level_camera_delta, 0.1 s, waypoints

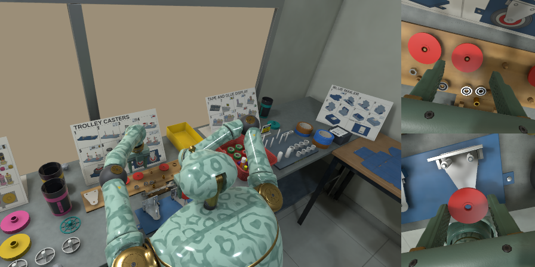R 20 833 708, -1 100 1, 84 0 54, 53. L -224 850 860, 1 100 -1, 84 0 55, 63. Base. Camera 926, 6 58 81, 99 -10 0

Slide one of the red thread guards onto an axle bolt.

R500503499500500499490 L500500500501502500500 B500500500
